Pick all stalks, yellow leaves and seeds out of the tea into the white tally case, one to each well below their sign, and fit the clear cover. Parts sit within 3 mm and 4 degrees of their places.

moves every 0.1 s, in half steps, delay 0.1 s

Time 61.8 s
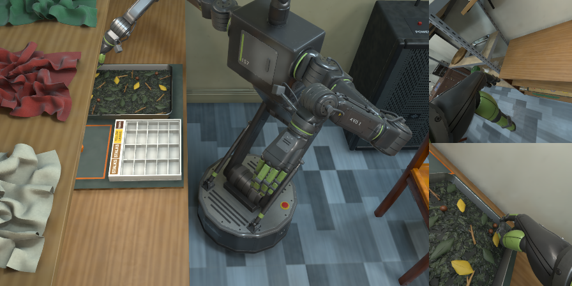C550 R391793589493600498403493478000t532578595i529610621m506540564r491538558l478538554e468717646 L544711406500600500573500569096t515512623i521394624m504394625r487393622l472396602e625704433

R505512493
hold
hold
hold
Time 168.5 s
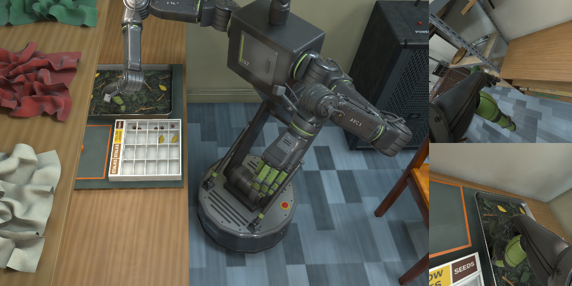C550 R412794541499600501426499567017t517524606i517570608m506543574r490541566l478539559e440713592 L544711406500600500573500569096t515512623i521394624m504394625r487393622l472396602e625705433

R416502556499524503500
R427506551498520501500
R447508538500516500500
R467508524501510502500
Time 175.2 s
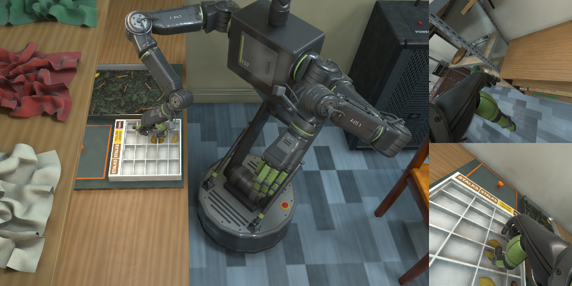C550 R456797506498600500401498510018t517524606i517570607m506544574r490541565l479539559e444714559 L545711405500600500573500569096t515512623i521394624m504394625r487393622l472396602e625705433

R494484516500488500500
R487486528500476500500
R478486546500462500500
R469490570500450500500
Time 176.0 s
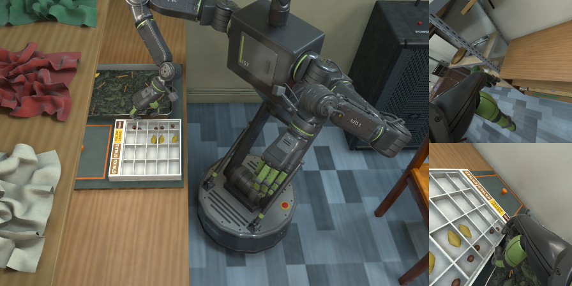C550 R447793530498600499410498457018t517524606i517570607m506544574r490541566l479539559e443709607 L544711406500600500573500569096t515512623i521394624m504394625r487393622l472396602e625705433

R493500596500462500500e579538675
R505500590500464500500e604566667
R517502587500468500500e624576645
R519502586500468500500e634560618
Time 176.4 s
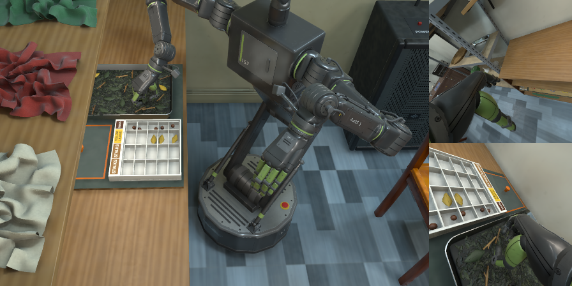C550 R446794550499600498425498434018t517524606i517570607m506544574r490541566l479539559e465721643 L544711406500600500573500569096t515512623i521394624m504394625r487393622l472396602e625705433

R523502589502466499500e632522595
R532506595502460499500
R540506589501458502500
R532508567501466502500e556434524 Le500500500
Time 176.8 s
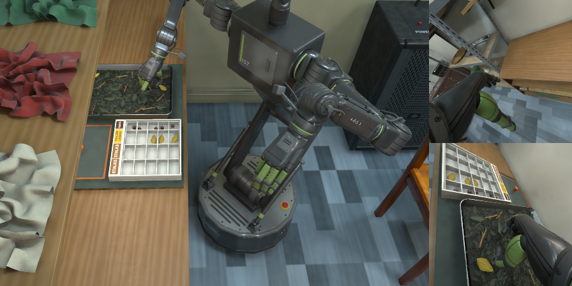C550 R452795569500600498445498416018t517524606i517570607m506544574r490541566l479539559e491720659 L544711406500600500573500569096t515512623i521394624m504394625r487393622l472396602e625705433

R521508539501478502500e511430504
R510506515500488500500e491454495
hold
R500500500
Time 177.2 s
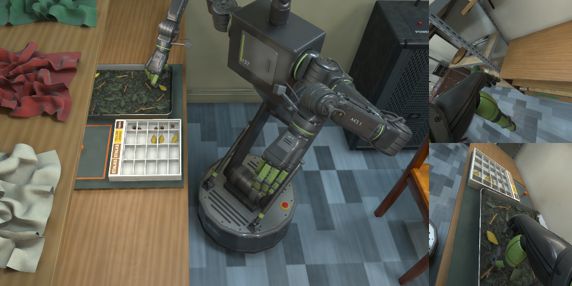C550 R456796576499600498458498409018t517524606i517570607m506544574r490541566l479539559e492710659 L544711406500600500573500569096t515512623i521394624m504394625r487393622l472396602e625705433

hold
hold
hold
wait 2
R507510492e489506496
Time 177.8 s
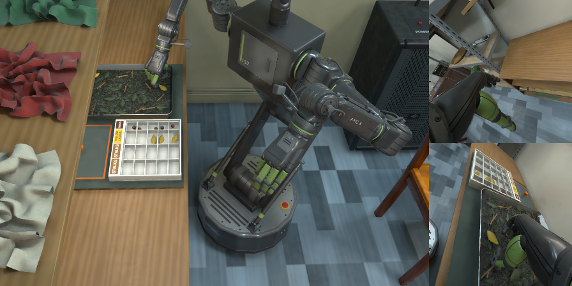C550 R456796577499600498458498409018t517524606i517570607m506544574r490541566l479539559e492710659 L544711406500600500573500569096t515512623i521394624m504394625r487393622l472396602e625705433

R512520488e481512493
R514524487500502500500e482516495
R513522490e483516493
R510514493e488510494
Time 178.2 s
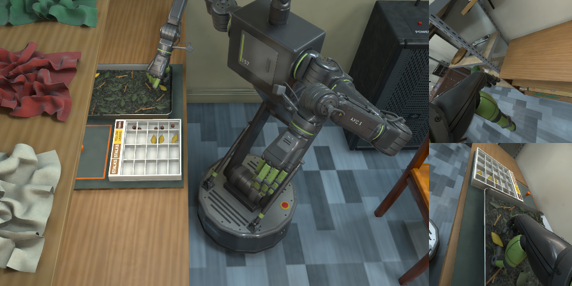C550 R459800574499600498457498410018t517524606i517570607m506544574r490541566l479539559e488713658 L544711406500600500573500569096t515512623i521394624m504394625r487393622l472396602e625705433

R504504498
hold
hold
R501500502t501505501i500495501
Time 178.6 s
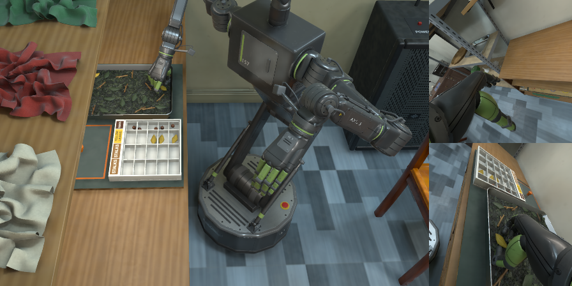C550 R460801573499600498457498410018t516524606i517570607m506544574r490541566l479539559e488713658 L545711406500600500573500569096t515512623i521394624m504394625r487393622l472396602e625705433

R501498502i500499500
Rt501502500i500498500m500500498r500500498l500500499
Rt500501499i500499499m500500497r500500497l500500498
Rt500500499i500498499m500500497l500500497
Rt500501500m500500497r499500497
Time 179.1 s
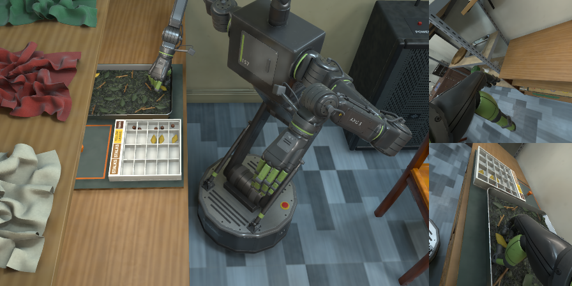C550 R460801574499600498457498410012t517528606i517566607m506544571r491541563l479539557e488713658 L544711406500600500573500569096t515512623i521394624m504394625r487393622l472396602e625705433

Ri500498500l500501498
R500498500t500504501i500496501m500500504r500500504l500500503
hold
Rt501504500i501496500m500500504
Rt500499499i500499499r500500501
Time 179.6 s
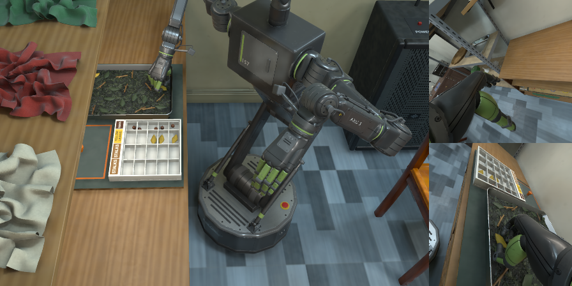C550 R460801573499600498457498410008t517531607i518563608m506544574r490540566l479539559e488713658 L545711406500600500573500569096t515512623i521394624m504394625r487393622l472396602e625705433

Rt501500499i501498499m500500499r500500498l500500499
Ri500498499m500500497r500500497l500500497
Rt500502499
Ri500498499m500500497r500500497l501501498
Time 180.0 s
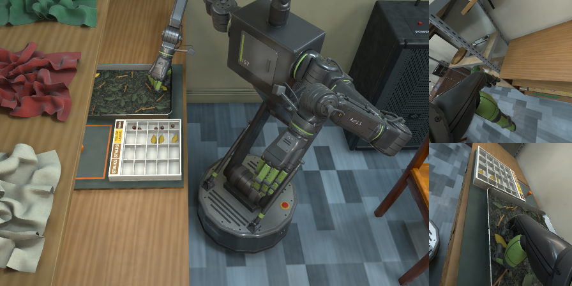C550 R460801574499600498457498410008t518530606i518563608m506544571r490540564l478539557e488713658 L544711406500600500573500569096t515512623i521394624m504394625r487393622l472396602e625705433

Rm500500497l501501498
Rr500501498
Ri500497499l500500499
R491488491500504500500
R480472476500508500500
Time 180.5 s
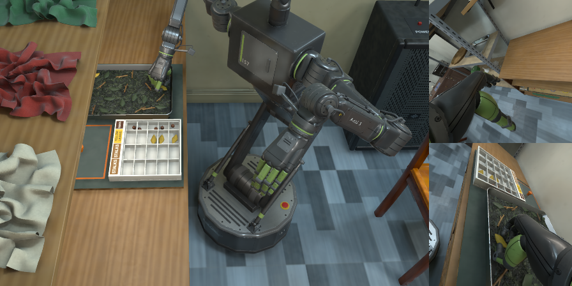C550 R459801573499600498457498410008t517531606i518563608m506544569r490541561l479540555e488713658 L544711406500600500573500569096t515512623i521394624m504394625r487393622l472396602e625705433

R462462449500516500500
R443462418500524500500
R436472389500530500500
R439486367500534500500
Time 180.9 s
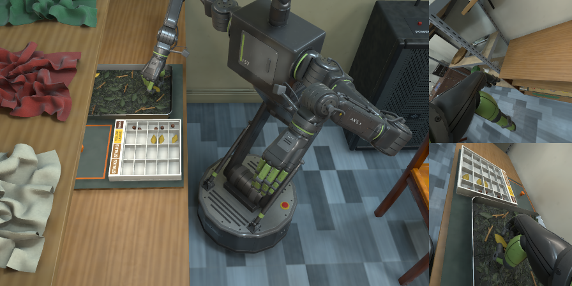C550 R450794560499600498444498417008t517531606i518563608m506544569r490541561l479540555e471719648 L545711406500600500573500569096t515512623i521394624m504394625r487393622l472396602e625705433

R453494356501536502500
R472496354501538502500
R494498361498538501500e408500322
R510498378498538501500
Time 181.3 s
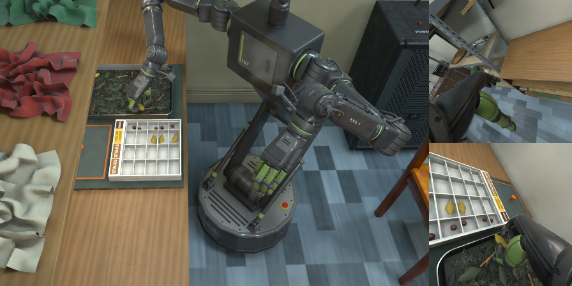C550 R441793529499600499424499435008t517531606i518563608m506544569r490541561l479540555e444719612 L544711405500600500573500569096t515512623i521394624m504394625r487393622l472396602e625705433

R519500400499536503500
R522508425500532500500
R518514449500526500500
R510518469498518501500
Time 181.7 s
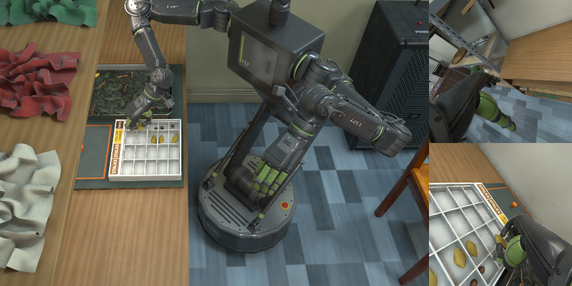C550 R445794508499600500410499456008t517531606i518563608m506544569r490541561l479540555e440722586 L545711405500600500573500569096t515512623i521394624m504394625r487393622l472396602e625705433

R505518487498510501500
R501516497
R501512502
R502508504
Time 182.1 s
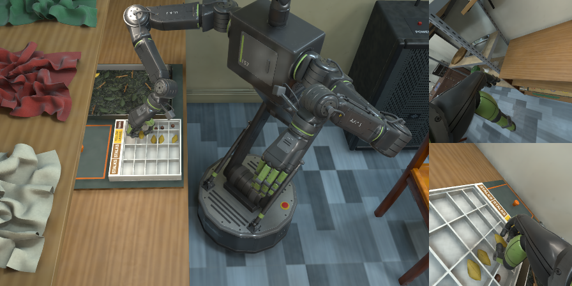C550 R446798505498600499407498463008t517531606i518563608m506544569r490541561l479540555e440725581 L544711405500600500573500569096t515512623i521394624m504394625r487393622l472396602e625705433

R499504503
R499500503
hold
hold
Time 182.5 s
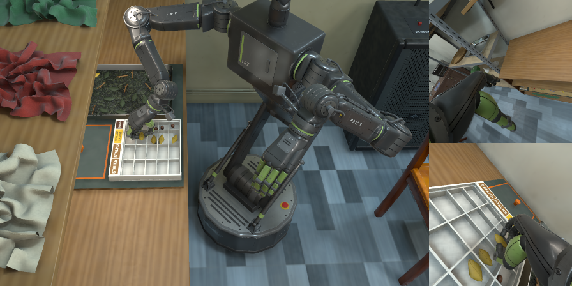C550 R446799505498600499407498462008t517531606i518563608m506544569r490541561l479540555e440725581 L544711405500600500573500569096t515512623i521394624m504394625r487393622l472396602e625705433

hold
hold
hold
R500498504
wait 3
Rt500501500i500499500
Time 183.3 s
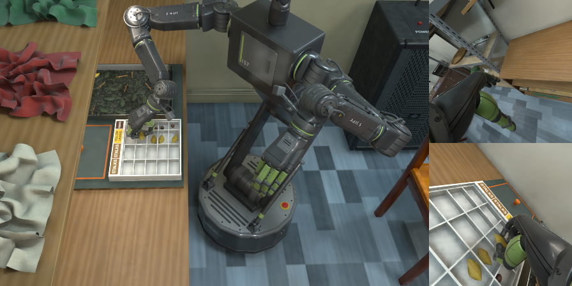C550 R446799505498600499407498462008t517531606i518563608m506544569r490541561l479540555e440725582 L544711405500600500573500569096t515512623i521394624m504394625r487393622l472396602e625705433

Rt500499500i500501500
Rt500497500i500503500
Rt500495501i500505500
Rt499495500i499506500m500500503r500500502l500500502
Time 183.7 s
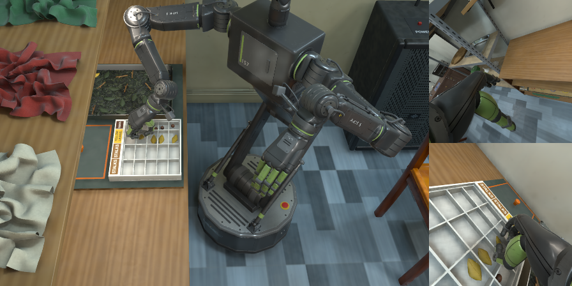C550 R446799505498600499407498462012t517528606i518566608m506544569r490541561l479540555e440725582 L544711405500600500573500569096t515512623i521394624m504394625r487393622l472396602e625705433

Rm500500504l500499503
Rt500498500m500500504
Rm500500503r499500502l500499502
R501496502l500500502
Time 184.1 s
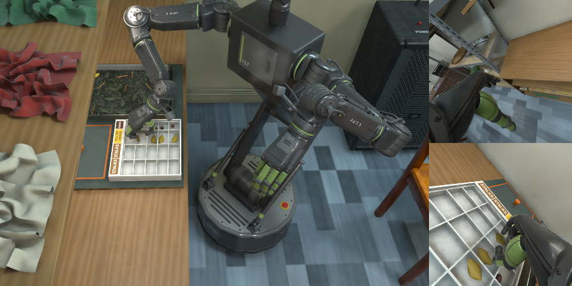C550 R446799505498600499407498462017t517524607i517570608m506544573r490541563l478539558e440725582 L544711405500600500573500569096t515512623i521394624m504394625r487393622l472396602e625705433

R499492503r500500502
R499486503
R501482502r500499501
R497482508500502500500r500499501
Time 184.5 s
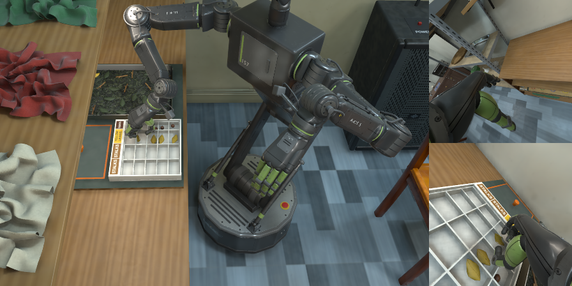C550 R445797505498600499407498462018t517524607i517570608m506544574r490541565l478539559e440724582 L544711405500600500573500569096t515512623i521394624m504394625r487393622l472396602e625705433

R488484521500506500500
R473486542500514500500
R459486564500524500500
R450490581500530500500
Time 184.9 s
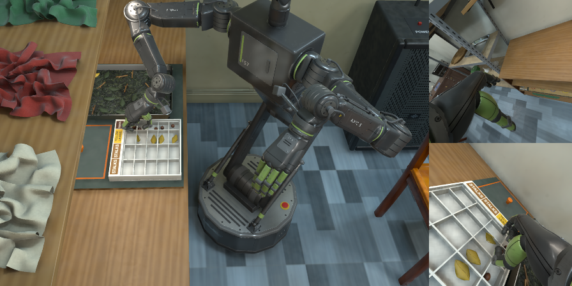C550 R440794513498600499404498472018t517524607i517570608m506544574r490540566l478539560e440722590 L545711405500600500573500569096t515512623i521394624m504394625r487393622l472396602e625705433

R444496591500534500500
R437498596500536500500
R437498596500536500500e516488570
R437498596500536500500
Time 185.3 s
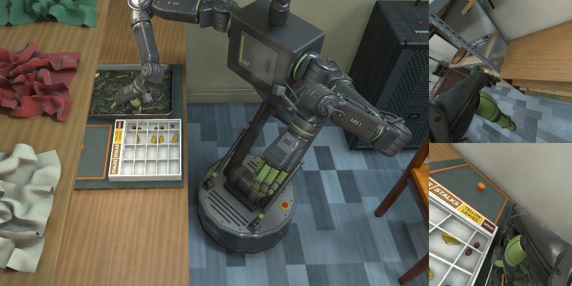C550 R427793533498600500400498498018t517524607i517570608m506544574r490540566l478539560e442721606 L544711406500600500573500569096t515512623i521394624m504394625r487393622l472396602e625705433

R437498596500538500500
R439500595500536500500
R439498595500536500500
R439498595500536500500
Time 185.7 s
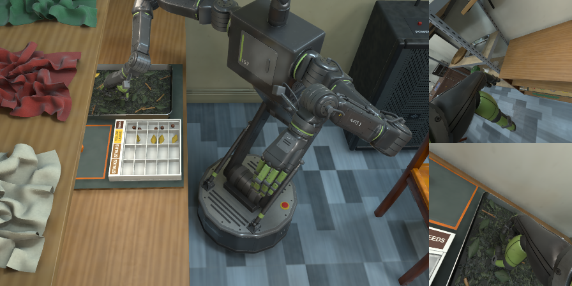C550 R413793554498600500403498526018t517524607i517570608m506544574r490540566l478539560e448720620 L544711406500600500573500569096t515512623i521394624m504394625r487393622l472396602e625705433

R439498595502536499500
R439498595502536499500
R439498595501536502500
R443502589501534502500
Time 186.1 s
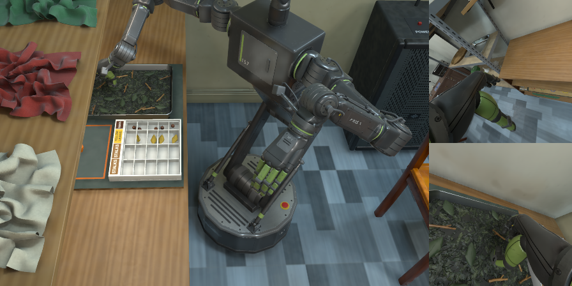C550 R399794575499600501414499551018t517524607i517570608m506544574r490540566l478539560e452720628 L544711406500600500573500569096t515512623i521394624m504394625r487393622l472396602e625705433

R448504580501532502500
R459506564500526500500
R474508543500516500500
R487504524501508502500
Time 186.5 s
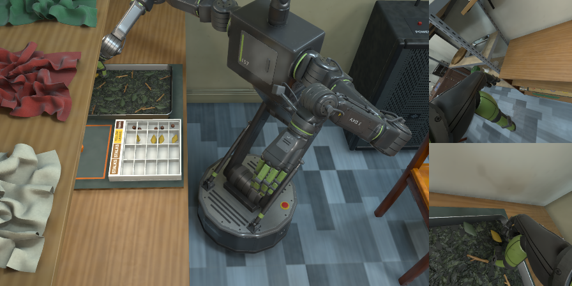C550 R390795589499600501425499567018t517524607i517570608m506544574r490540566l478539560e453720629 L544711406500600500573500569096t515512623i521394624m504394625r487393622l472396602e625705433

hold
R501498502
hold
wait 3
R504498498
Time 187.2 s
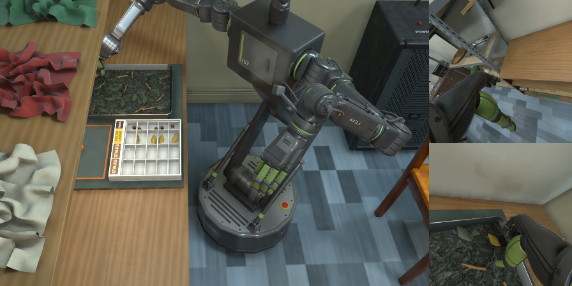C550 R389796590499600502426498568018t517524607i517570608m506544574r490540566l478539560e453720629 L544711406500600500573500569096t515512623i521394624m504394625r487393622l472396602e625705433

R505498497
hold
hold
R500498500
R497508499500502500500
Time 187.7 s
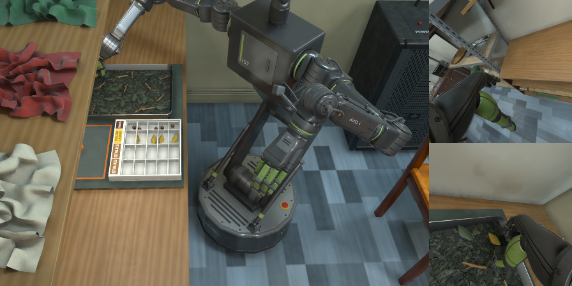C550 R389796590499600502426498567018t517524607i517570608m506544574r490540566l478539560e453720629 L544711406500600500573500569096t515512623i521394624m504394625r487393622l472396602e625704433

R495520498
R492524497500502500500
R491522495498502501500
R496512497
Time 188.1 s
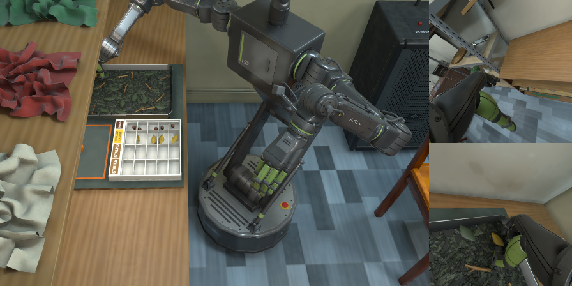C550 R387800589499600501427498569018t517524607i517570608m506544574r490540566l478539560e451722626 L544711406500600500573500569096t515512623i521394624m504394625r487393622l472396602e625705433

hold
R503498501500500500500
hold
hold
Rt501505500i501494500
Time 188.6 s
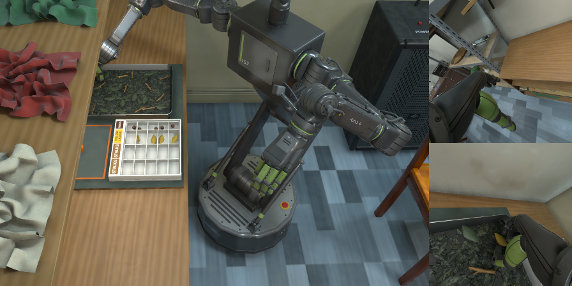C550 R387801589499600501428498569017t517524607i517570608m506544574r490540566l478539560e451722625 L544711406500600500573500569096t515512623i521394624m504394625r487393622l472396602e625705433

Rt500505500i501490500
R500496500i500495500
Ri501495500
Rt500501500
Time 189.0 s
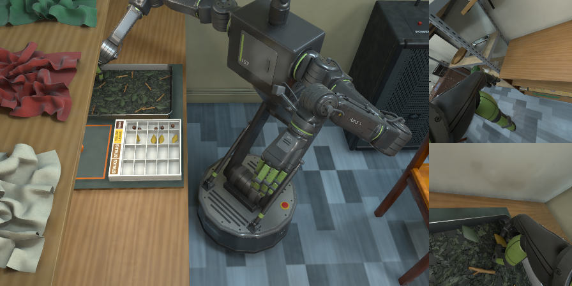C550 R387801589499600501428498569009t517529607i518562608m506544574r490540566l478539560e451722625 L544711406500600500573500569096t515512623i521394624m504394625r487393622l472396602e625705433

Rt500502500
Rt500500499i500498499r500500499
Rm500500498r500500497l501500498
Rt500503498i500496498m500500497
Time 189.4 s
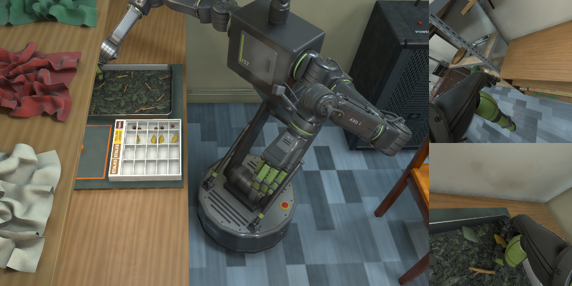C550 R387801589499600501428498569009t517529606i518561608m506544573r490540565l478539559e451722625 L544711406500600500573500569096t515512623i521394624m504394625r487393622l472396602e625705433

Rt501503499m500500497r500500497l501500497
Rm500500497
hold
Rm500500498r500501498l500501499
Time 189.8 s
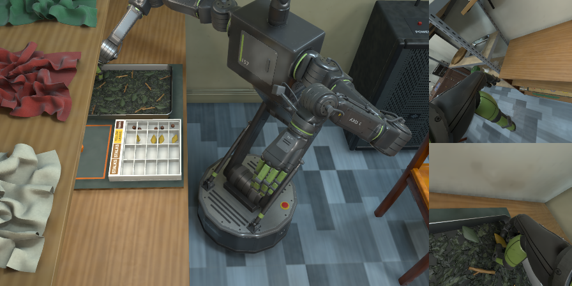C550 R387801589499600501428498569008t518530607i518561608m506544570r490540562l479539556e451722625 L544711406500600500573500569096t515512623i521394624m504394625r487393622l472396602e625704433

hold
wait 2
R510482489500496500500e498490501
R519466471501490502500
R534458446503480501500
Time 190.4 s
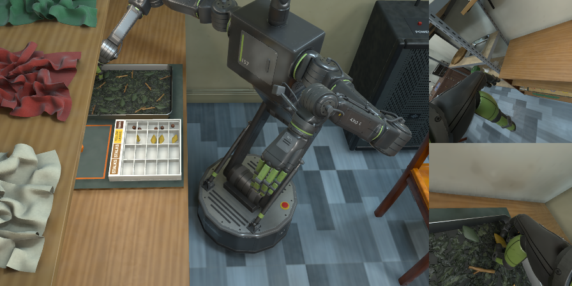C550 R388799587499600501426498567008t518530607i518561608m506544568r490541561l479540555e451720626 L544711406500600500573500569096t515512623i521394624m504394625r487393622l472396602e625705433

R546462425503472501500
R554476408504468503500
R560490398504464503500
R563498395501462502500
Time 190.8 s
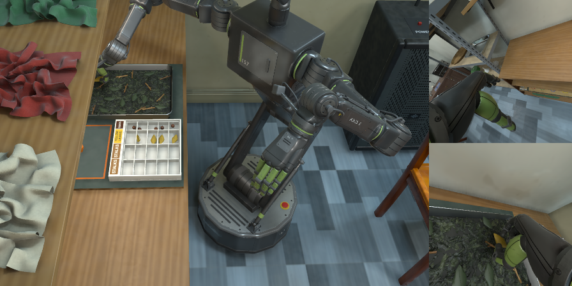C550 R400793567496600503412495547008t518530607i518561608m506544568r490541561l479540555e448720622 L544711406500600500573500569096t515512623i521394624m504394625r487393622l472396602e625705433

R564498392501460502500t498502498e476500449
R563498395502462504500e475498443
R563498395502462504500e476504436
R564498397502462504500e478504431
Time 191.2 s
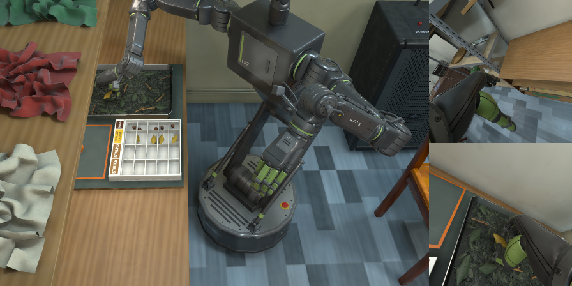C550 R412793546493600503403493523008t517530607i518562609m506544568r490541561l479540555e443720609 L544711406500600500573500569096t515512623i521394624m504394625r487393622l472396602e625705433

R562498397502462504500e481504427
R562498397499462503500e484502425
R562500397499462503500
R557504406499464503500
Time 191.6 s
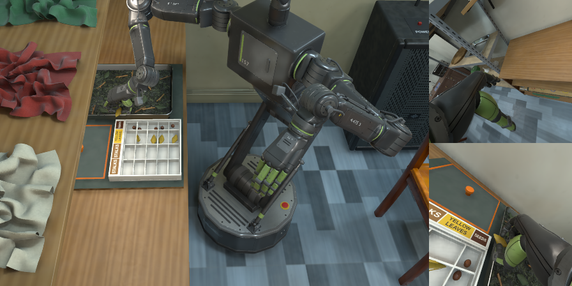C550 R425793523490600501401490494008t517530607i518562609m506544568r490541561l479540555e440721593 L544711406500600500573500569096t515512623i521394624m504394625r487393622l472396602e625705433

R550510419499470503500
R536514441499478503500
R522516463499486503500
R510514484500492500500
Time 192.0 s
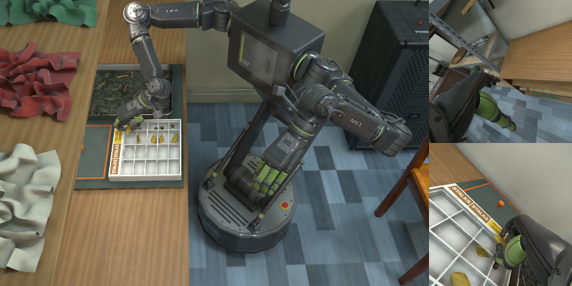C550 R435795507488599499404488474008t517530607i518562609m506544568r490541561l479540555e440724581 L544711405500600500573500569096t515512623i521394624m504394625r487393622l472396602e625705433

R504512498
R500508504
R500504504
R499502503
